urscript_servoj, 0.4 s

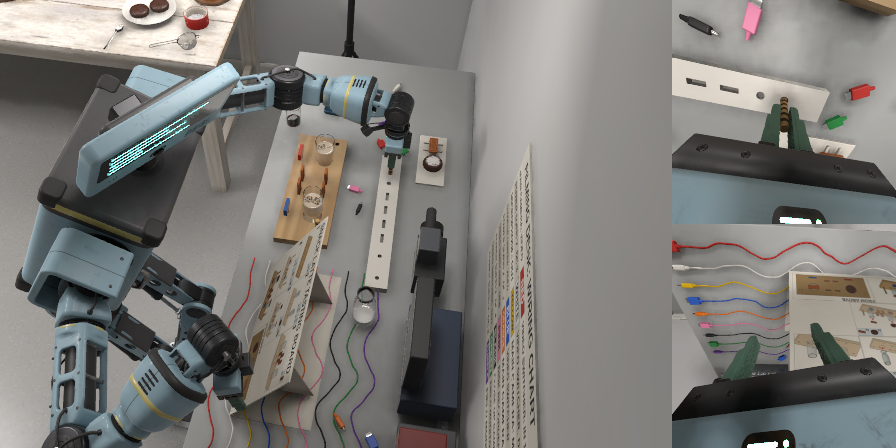R joints 86 76 -38 129 93 -106 34, 390 -366 235, 13 2 -99, -25 97 -1, 72. L joints 103 41 -74 50 78 -89 7, 634 438 75, -1 0 -100, 1 100 0, 11. Torso joints 403. Base. Camera 629 -853 1492, -7 59 -80, 99 15 2
servoj([1.4969, 1.3310, -0.6575, 2.2433, 1.6258, -1.8437, 0.5975]) # right
rq_move(88) # right
servoj([1.8002, 0.7212, -1.2987, 0.8780, 1.3624, -1.5478, 0.1299]) # left
rq_move(229) # left
set_torso([0.403])
set_base([0.000, 0.000, 0.0000])

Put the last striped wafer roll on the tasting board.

servoj([1.4977, 1.3306, -0.6573, 2.2449, 1.6263, -1.8445, 0.5993]) # right
servoj([1.8337, 0.7736, -1.2786, 0.9620, 1.3673, -1.6119, 0.1578]) # left
